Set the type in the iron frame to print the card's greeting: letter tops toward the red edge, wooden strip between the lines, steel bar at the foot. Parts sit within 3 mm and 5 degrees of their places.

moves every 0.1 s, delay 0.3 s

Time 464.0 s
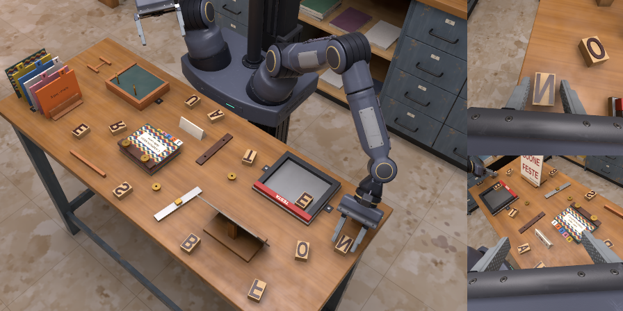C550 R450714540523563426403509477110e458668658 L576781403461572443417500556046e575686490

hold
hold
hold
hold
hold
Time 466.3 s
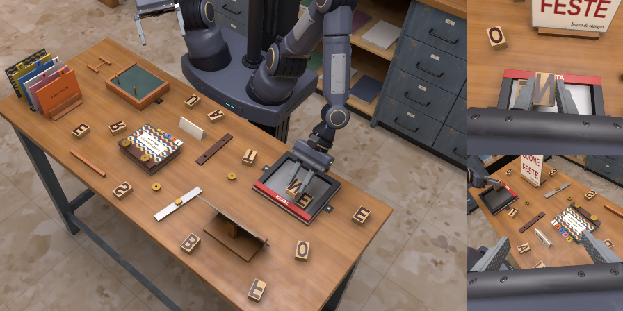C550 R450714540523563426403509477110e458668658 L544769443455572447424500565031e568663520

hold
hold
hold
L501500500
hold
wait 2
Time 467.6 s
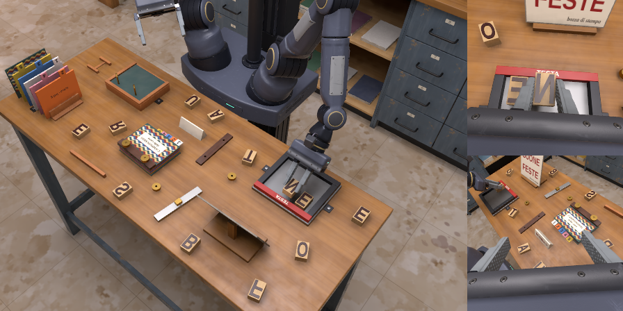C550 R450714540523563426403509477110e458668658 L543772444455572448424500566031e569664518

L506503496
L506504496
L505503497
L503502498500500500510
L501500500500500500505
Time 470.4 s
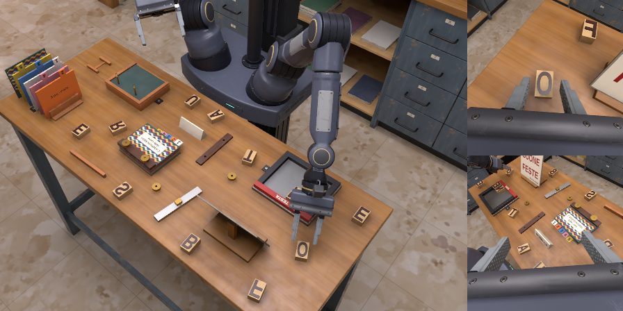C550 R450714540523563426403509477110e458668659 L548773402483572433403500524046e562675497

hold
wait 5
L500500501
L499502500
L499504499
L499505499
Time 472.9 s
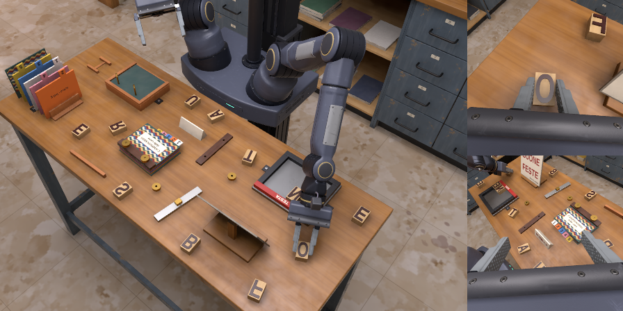C550 R450714540523563426403509477110e458668658 L548781398484572433403500524031e571683491

hold
L499491503e518502507
L499482505e527501513
L497473512500503500500e529497521
L488471520500508501500e524493524
L475477528500510500500e510488522
L463485531500511500500e492483515
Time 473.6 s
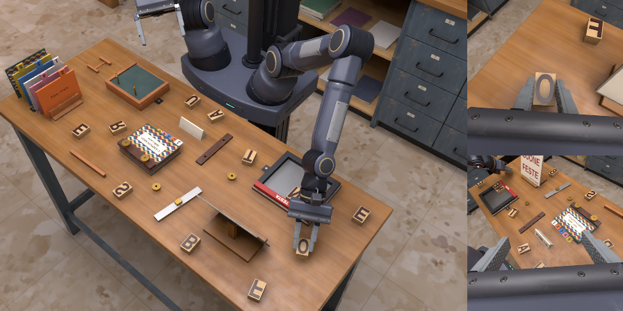C550 R450714540523563426403509477110e458668658 L548777400484572432403500523031e577683494

L455493532500510500500e478481509
L455497533500510500500e471479507
L463499540500511500500e469477513
L478500547500512500500e474477521
L500500550500512500500e490481528
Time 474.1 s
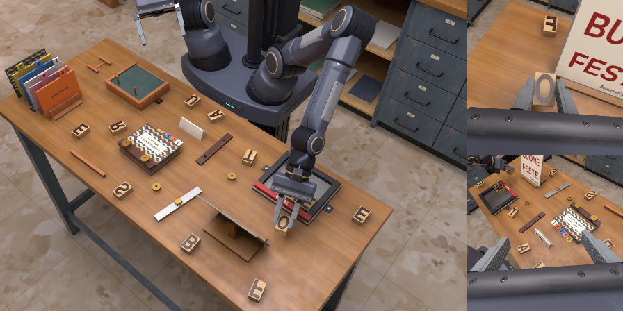C550 R450714540523563426403509477110e458668658 L534768412474572435407500538031e578676503

L517500548500511500500
L528502547501509500500
L529503544501508500500
L522503534500507500500
L514503524500507500500
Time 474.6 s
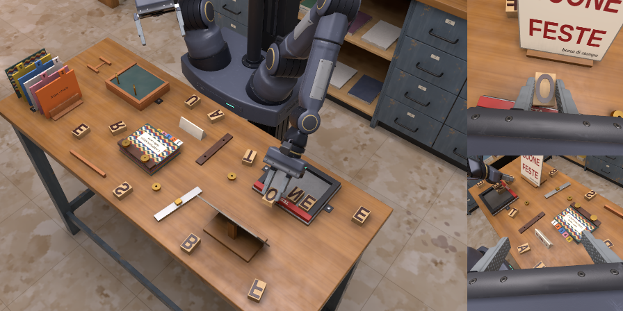C550 R450714540524563426403509477110e458668658 L529768437460572442418501557031e569665515

L507503513
hold
hold
hold
hold
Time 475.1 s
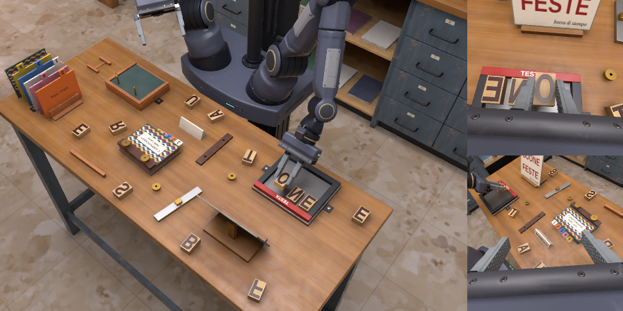C550 R450714540523563426403509477110e458668658 L537769450455572447424500565031e569662524

hold
L500499499
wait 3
L500507501
L500514502
L500517501
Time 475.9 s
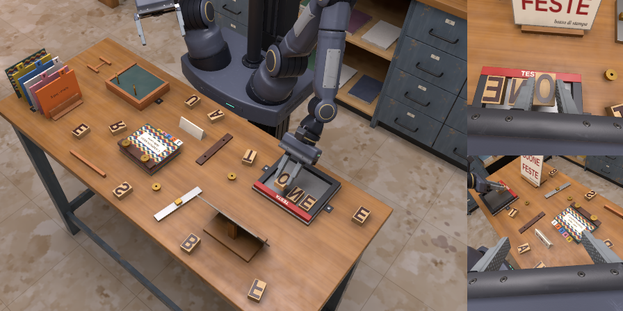C550 R450714540523563426403509477110e458668658 L537769449455572447424500565031e569662523

L501514500
L502509499
L504504497
L505503497
L505503497
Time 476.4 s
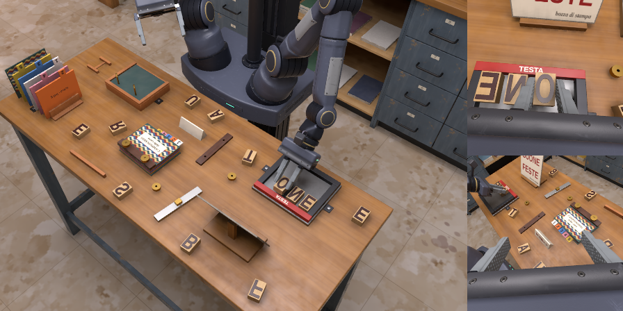C550 R450714540523563426403509477110e458668658 L537775449455572447424500565031e571665518

L504503498
L503502498500500500510
L501501499500500500505
hold
hold
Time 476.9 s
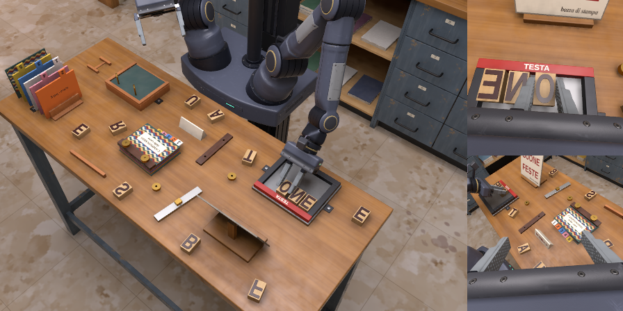C550 R450714540523563426403509477110e458668658 L539778448455572447424500565031e572666515

hold
hold
hold
hold
hold
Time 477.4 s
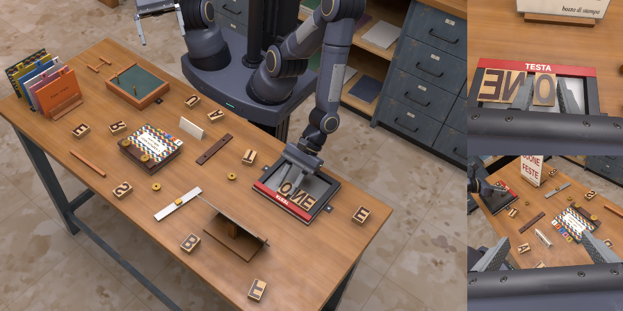C550 R450714540523563426403509477110e458668658 L539778447455572447424500565036e572667514

hold
R503509502500497501496 L500497502
R506521503501492502486 L499494501
R509536505501487503500 L499488498
R511546506502484504476 L500482492500500500509
R513552507502481504500 L501479476
R514555508502480504485 L502480459500500500516
R513554508502481505500 L503483449
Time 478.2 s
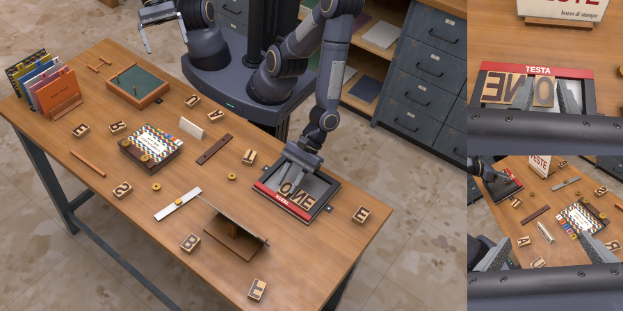C550 R453724541531565430407507465099e456667656 L539775447455572447424500565036e571665516

R513555508502480505490 L503483446499500501518
R513553508502480505500 L503484447
R513555508502481505496 L503484446
R513548505501485504500 L502484448
R512541502501488503500 L502484451
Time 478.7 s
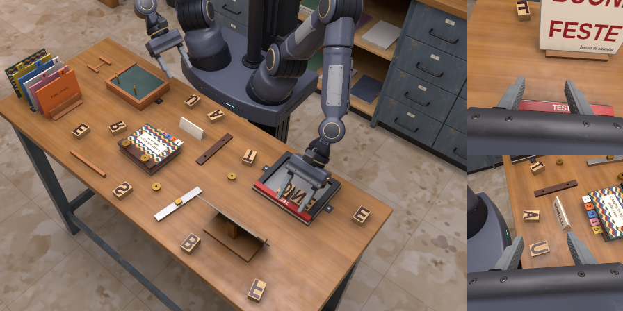C550 R459749545546570445421503438067e448660637 L540766427454572447424500565061e570667512

R512532498 L502487460
R510523496500497501500 L502491473
R506512498 L502494487
hold
R500499501 L500498501
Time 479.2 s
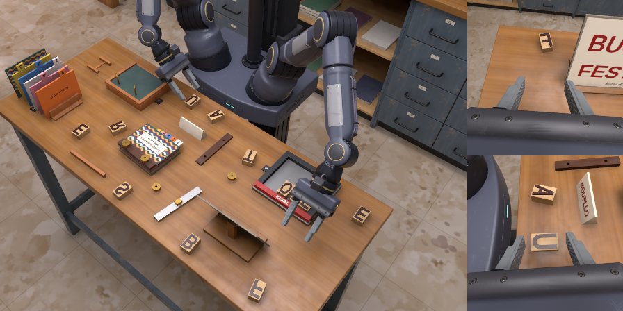C550 R466774545553574459439501421063e439660606 L541759400454571447424500565061e566674498

hold
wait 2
L499498502
R500499502
hold
L500499502
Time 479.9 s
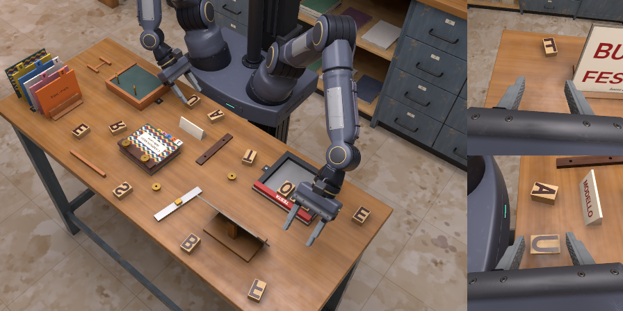C550 R467776545553574459439500421063e437662602 L541758397454571447424500565061e565676496

hold
hold
R500501501500501500500
R500503500499503500500
R501505500499504501500
R501505501500503501500
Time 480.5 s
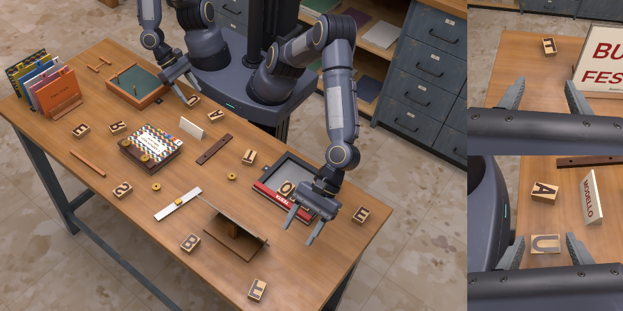C550 R467776545553574459439500421063e437662602 L541758398454571447424500565061e565676496

R501505501
R501505501500501500500
R501504501
hold
hold
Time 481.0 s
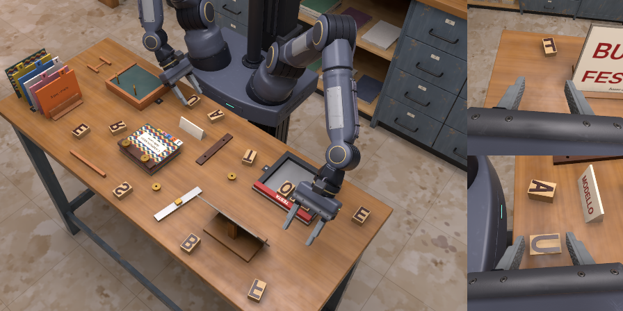C550 R468779544551575457436500423063e435662600 L541758398454571447424500565061e565676496

R500499501500500500479
hold
hold
hold
hold
hold
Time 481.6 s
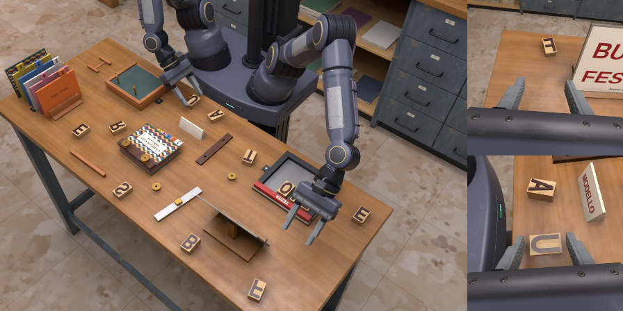C550 R468779544551575457435500424063e435663599 L541758398454571447424500565061e565676496

hold
R500500502
R500500502500500500490
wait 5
R501491500
R503481497
R507474491
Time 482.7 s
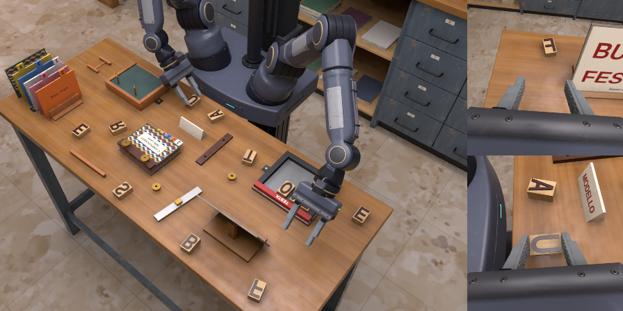C550 R468779545551575457435500424049e435663599 L541758398454571447424500565061e565676496

R513475483
R522482472
R529489462
R533494457
R533497457e514504463
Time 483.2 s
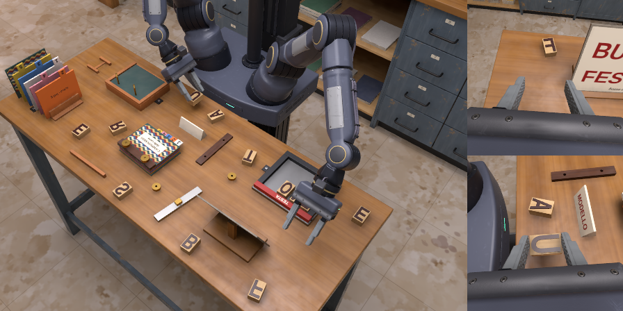C550 R471771541550575457435500424049e441660606 L541758398454571447424500565061e565676496

R534498456e517506461
R533499457e519507463
R532499457e521508464
R533499456e525510465
R533499456e528511467
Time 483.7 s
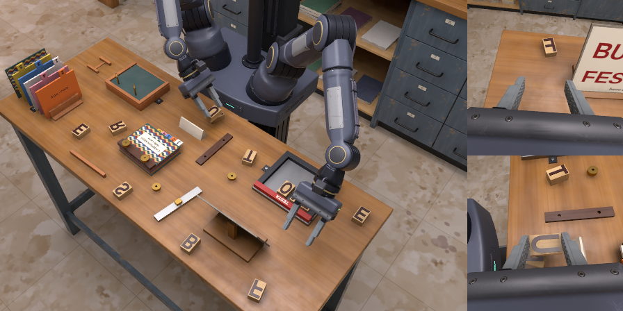C550 R488768517551575457435500424049e448661590 L541758398454571447424500565061e565676496

R532499457e530513469
R533499456e533514471
R533499456e534516472
R532499457e535518474
R531499458e535520476
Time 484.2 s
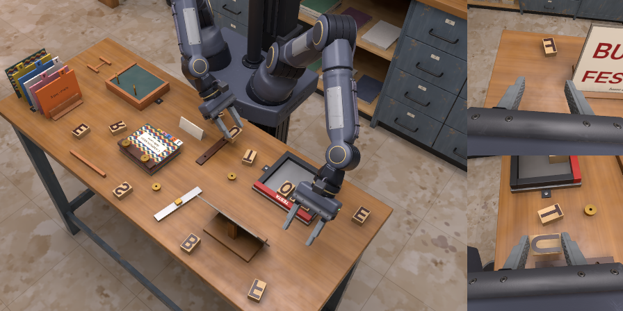C550 R505768494551575457435500424049e461666573 L541758398454571446424500565061e565676496

R531499457e535524476
R532499456e535528476
R532500457499501500500e533531477
R530501460e529533478
R523501468e522529482
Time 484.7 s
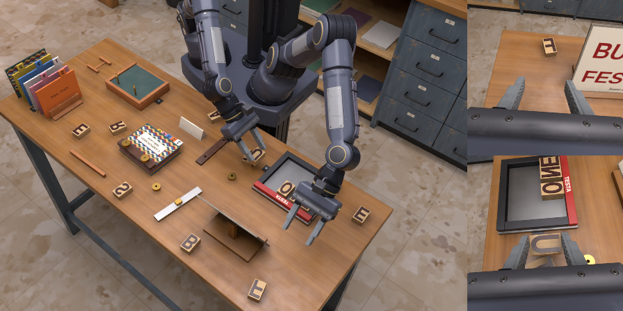C550 R522768471550575457435500424049e479675559 L541758398454571446424500565061e565676497

R517501478
R508501489
hold
hold
hold
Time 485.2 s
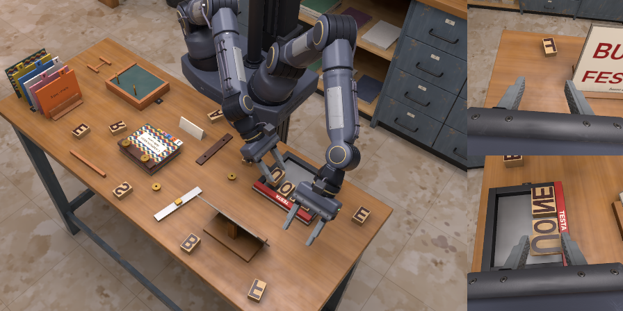C550 R535769454550575457435500424049e493690550 L541758398454571447424500565061e565676497

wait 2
R499504502
R498510503
R498514502
R500513500
R505510497
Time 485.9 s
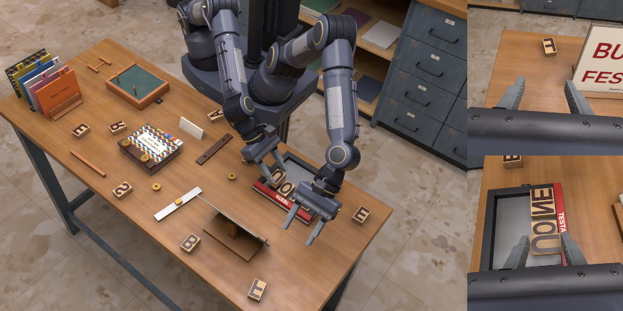C550 R535770454550575456435499424049e493691549 L541758398454571447424500565061e565676497

R510506494
R508503495
R504502498500499499510
R501500500500500499506
hold
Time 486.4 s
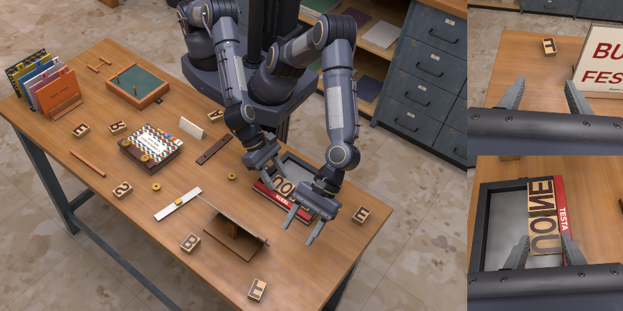C550 R536776452550575456435500424049e494695546 L541758398454571447424500565061e565676497

hold
hold
hold
hold
hold
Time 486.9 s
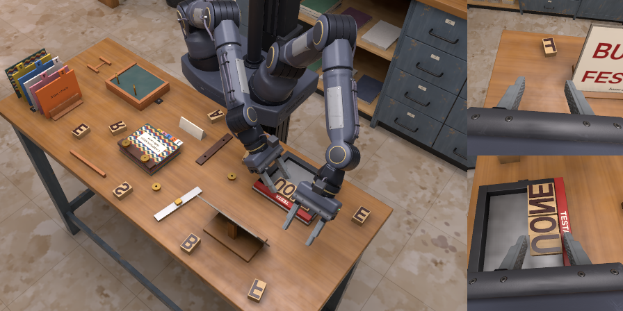C550 R537777451551575457435500424055e494697546 L541758398454571447424500565061e565676497

R500497502
R500494502
R499486502
R496480501
R490479502
R482485504500499500496 L499499503499499500500
R466491506 L494500509499497501500
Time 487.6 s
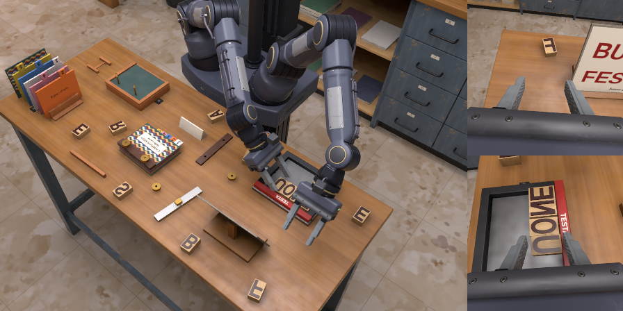C550 R537774451551574457435500424055e494696546 L541758398454571447424500565061e565676497

R453495508500499500495 L487501517500493501500
R444497509 L477503529500488500500
R443498509 L470506539500484500500
R443499509500500500497e469492502 L467507544500482500500
R442500509500500500495 L467508546500481500500
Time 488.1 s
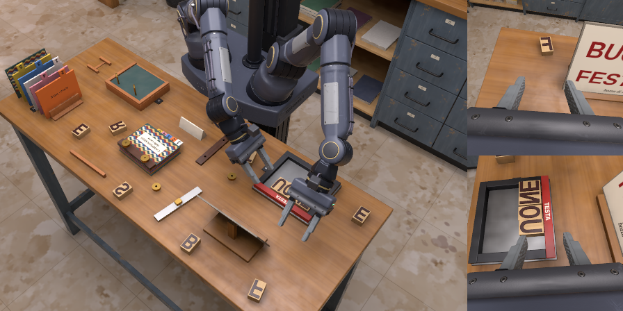C550 R521768454551574457436500424050e486689548 L537759402457570443420499560061e565673499

R443500509 L467507544500481500500e482488516
R441499509 L467508546500481500500e479490511
R442499509500499501500 L467507545500481500500
R443499509500499501495 L469508545500481500500
R443500508 L468508546501481500500
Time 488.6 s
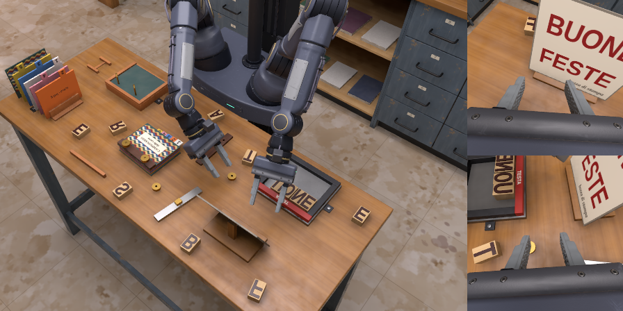C550 R492768458552574457436500423045e468684550 L520763424478570432405499531061e560665511

R442499508 L466507546500482500500
R442499509 L464505545500482500500
R442499509499499500495 L462503542500482500500
R443499509 L462499536501481500500
R443499509 L461495530502480500500
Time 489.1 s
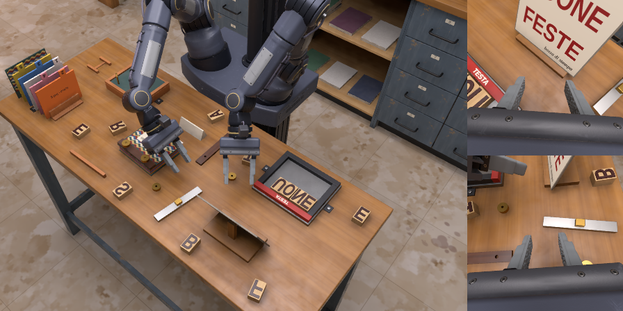C550 R462767462551575458436500423040e452684552 L504767447500570429400498498061e549663511

R442499509e473516499 L458490523503480500500
R443500508500500500496e475519498 L457489515504482501500
R442500508 L453493503504485501500
R442500508 L453500489503489501500
R443502509500499500500 L460507472501492501500
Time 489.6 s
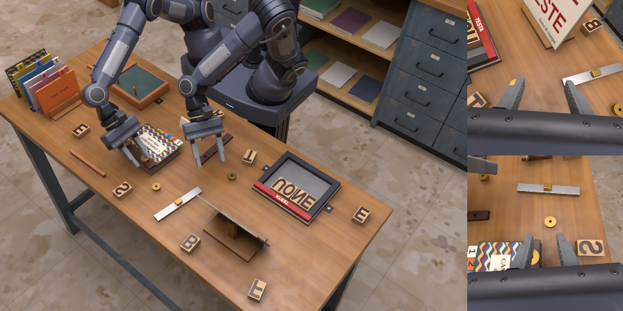C550 R432767466552574458437499422031e437689554 L483765463524572435406499465061e527667508

R447505508 L471511459500493501500
R459513505 L486510448500491500500
R473520501500500500497 L498506443499488500500
R491522497500500500497 L507503442499487500500
R503519495 L511502443499487500500
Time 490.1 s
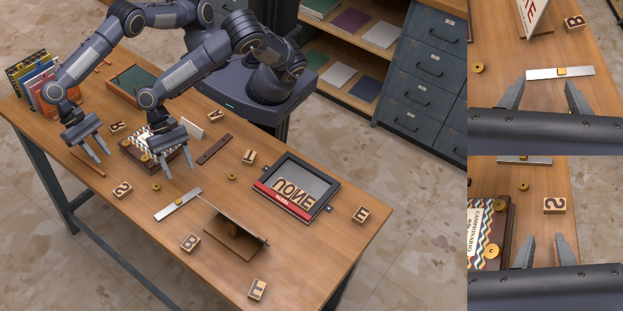C550 R403769470552574458438500422031e423703553 L463767452534575444415500448061e508679503

R506511496500500500497 L513501443499486500500
L513501444499486500500
R501500501 L513505450499487500500
L514511459499489499500
L514515472
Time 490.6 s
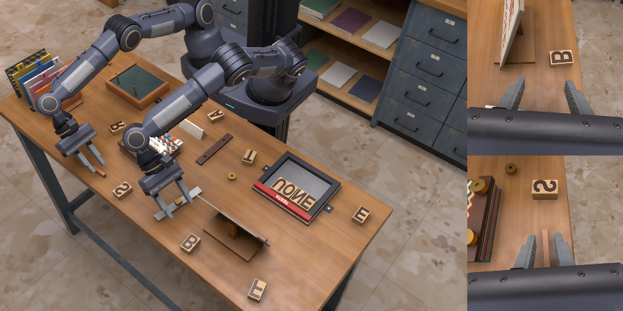C550 R400778469553574458438500422028e418714551 L466769425546575452428500431061e501696491

L512516484
L508509494
hold
R501499501
hold
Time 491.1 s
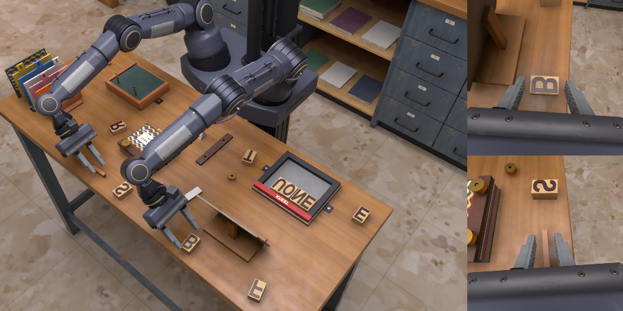C550 R400778469553574459438500422028e418714551 L472776406554574460439501421061e496716484

hold
hold
hold
R502499502 L502499501
hold
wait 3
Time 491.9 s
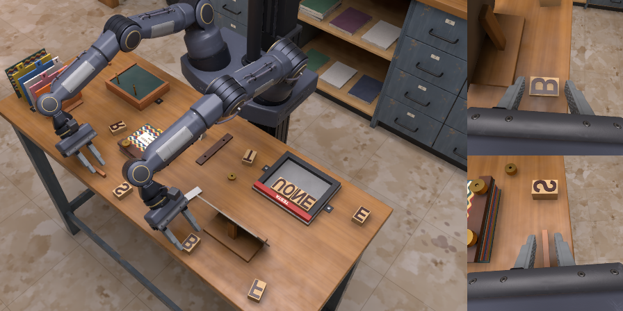C550 R400778469553574459438500422028e418714551 L472776406553574459439501421061e497716483

L502501501500499500500
L503503501500498501500
L504505500
L503504500499499500500
L503504500
L503504500
